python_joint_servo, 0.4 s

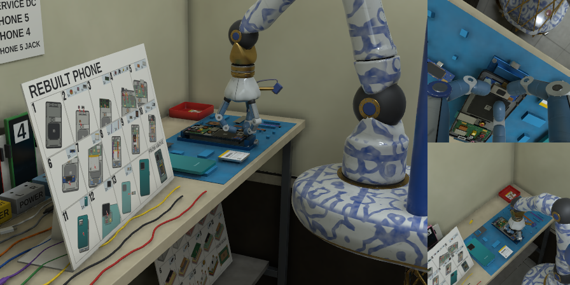R joints 13 10 3 124 -1 46 -99, 409 -58 34, 0 0 -100, 0 100 0, 26, tips 0 -22 132, 18 11 132, -18 11 132. Torso joints 403. Base. Camera -145 1287 477, 41 -86 -31, -90 -43 0
arm.servo_j([0.219, 0.181, 0.059, 2.166, -0.017, 0.794, -1.721])
arm.gripper.move(0.026)
arm.move_thumb(0.000, -0.022, 0.132)
arm.move_index(0.018, 0.011, 0.132)
arm.move_middle(-0.018, 0.011, 0.132)
torso.move(0.403)
base.move(0.000, 0.000, 0.000)

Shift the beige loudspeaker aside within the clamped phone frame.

arm.servo_j([0.219, 0.186, 0.059, 2.176, -0.019, 0.773, -1.722])
arm.move_thumb(0.000, -0.021, 0.132)
arm.move_index(0.019, 0.011, 0.133)
